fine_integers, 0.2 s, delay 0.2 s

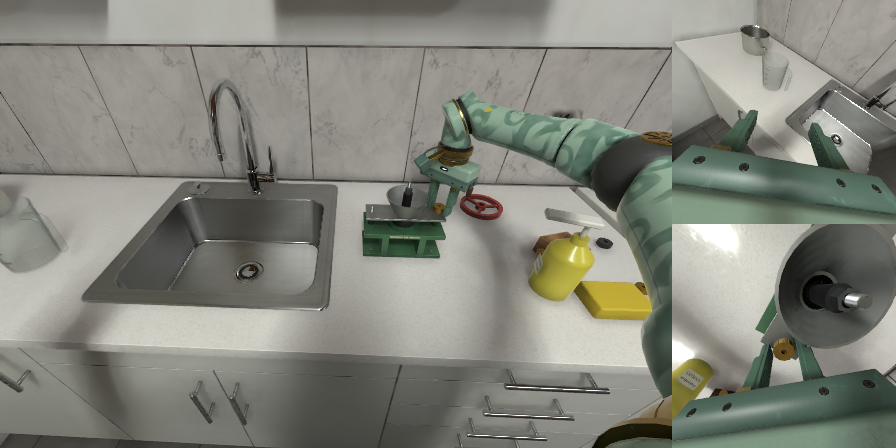R 531 -520 1004, 0 0 -100, 97 25 0, 33. L 546 286 1170, 86 7 -50, 9 -100 1, 72. Base. Head -28 38. Camera 138 -40 1400, 70 -36 -62, -46 -89 0
53069,-51963,100449,19229,24835,39,3295,54557,28622,116998,-26845,-1252,-15542,7160,0,0,0,-4821,6646

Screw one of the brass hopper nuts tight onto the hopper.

53023,-51888,100490,19216,24742,56,1595,54520,28638,117027,-26840,-1257,-15553,7160,-2,-14,-2,-4818,6646
